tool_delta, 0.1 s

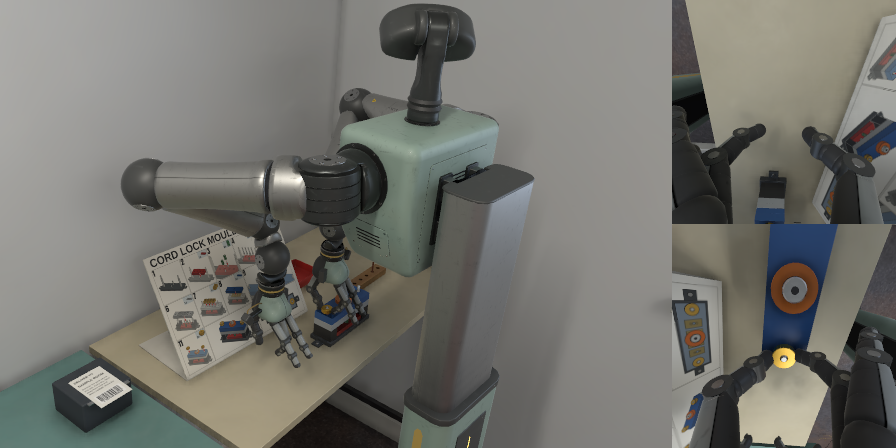R 48 914 1392, 0 100 0, 91 0 -41, 20, tips 0 -20 144, 23 88 141, 0 18 146, -23 87 141. L -86 925 1231, 0 100 0, -80 0 60, 42, tips 0 30 145, 23 -102 129, 0 -29 147, -23 -100 131. Base. Camera 1018, 3 44 90, 100 -8 0

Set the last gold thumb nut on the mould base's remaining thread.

R500500500500500530485t500524489i500501499m500465482r500498501 L500500500500500500501t500500500i500500500m500500500r500497497 B500500500
